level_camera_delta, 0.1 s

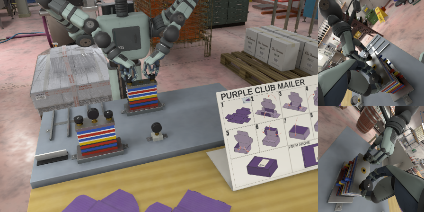R -156 480 1106, 0 100 0, 97 0 -26, 25, tips 12 20 104, 20 58 105, 5 58 105, -9 35 49. L -54 479 1135, 0 100 1, 91 0 41, 25, tips 14 -21 104, 20 -58 105, 5 -59 105, -8 -34 49. Base. Camera 648, -2 49 87, 100 4 0

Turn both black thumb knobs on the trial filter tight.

R500501500500548500485t502514497i499492498m499493497r500501498 L501502500499557500485t499485496i498508498m499508497r500499499 B500500500
